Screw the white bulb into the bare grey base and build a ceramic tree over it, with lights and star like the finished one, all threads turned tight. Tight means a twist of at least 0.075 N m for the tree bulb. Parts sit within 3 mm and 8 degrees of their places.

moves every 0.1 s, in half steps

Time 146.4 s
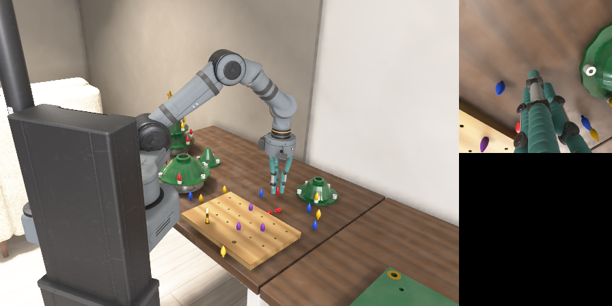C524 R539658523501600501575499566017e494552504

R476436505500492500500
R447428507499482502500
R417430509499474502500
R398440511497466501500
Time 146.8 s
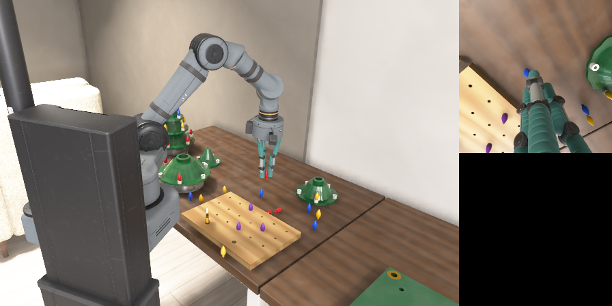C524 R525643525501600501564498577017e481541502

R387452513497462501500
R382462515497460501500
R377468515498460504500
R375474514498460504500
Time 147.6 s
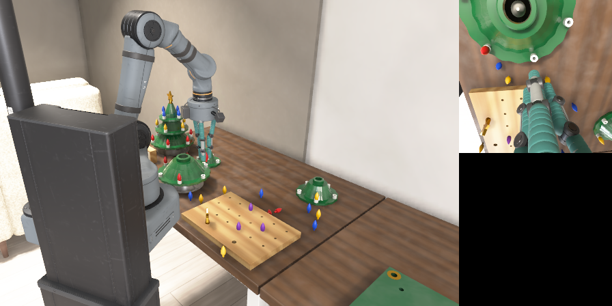C524 R472632532502600500508499600017e439526495

R375500514498458504500e427496482
R377510515498460504500
R382518515499462502500
R398526513502466501500
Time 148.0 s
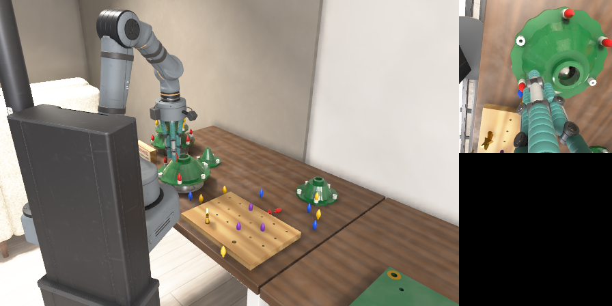C524 R446634535501600500478500597017e425526492

R414534510501470503500
R438540507501480503500
R460542506501488503500
R481532503502494501500
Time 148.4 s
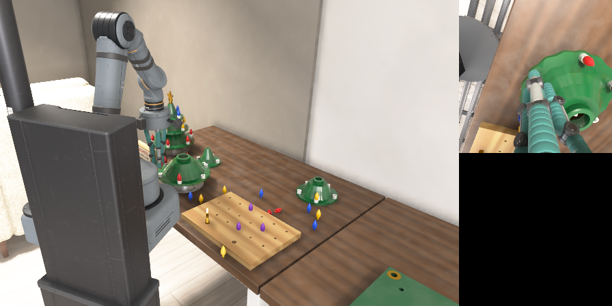C524 R433643536500600500464500593017e420527496

R494522499
R500510500
R500502500500500500500
R500500500
hold
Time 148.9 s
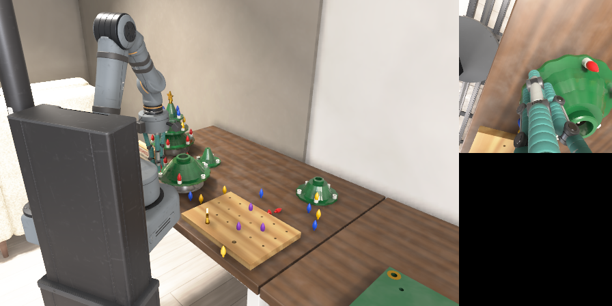C524 R433645536500600500464500593017e420528498

hold
R500504500
R501508503
R499510502
R500510500
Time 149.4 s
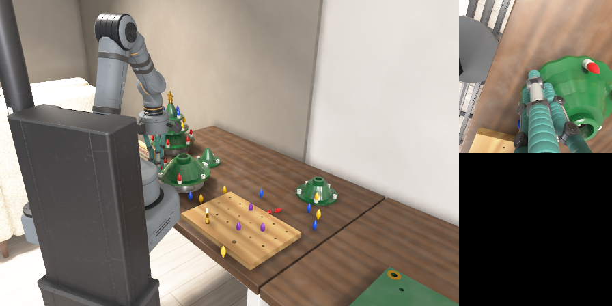C524 R433646536500600500464500593017e421528499

R500510500
R500510500
R500510500
R500510500
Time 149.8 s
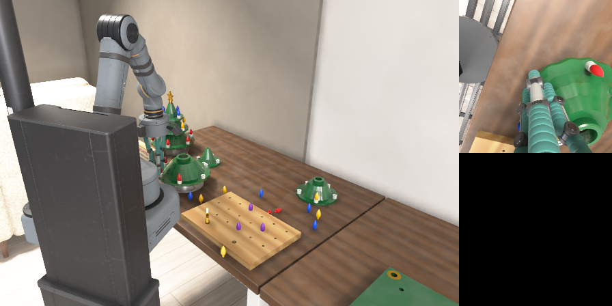C524 R433649536500600500464500593017e421529501

R500506500
hold
hold
R500500500500500500511
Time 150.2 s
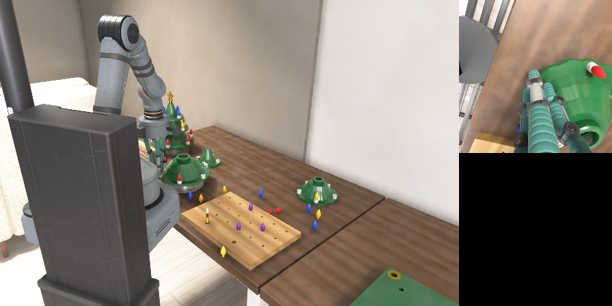C524 R433649536500600500464500593017e421529501

hold
hold
hold
hold
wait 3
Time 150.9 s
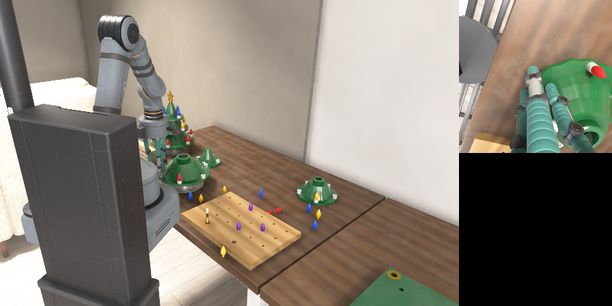C524 R433649536500600500464500593029e421529501

R500488500
R502474501
R512452499500502500500
R528436497500508500500
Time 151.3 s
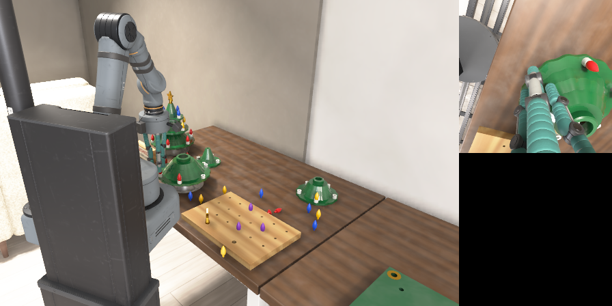C524 R433645536500600500464500593029e421527497

R558434498499518502500
R589442496497526501522
R613456494498532499500
R624472492500538500500e551504514
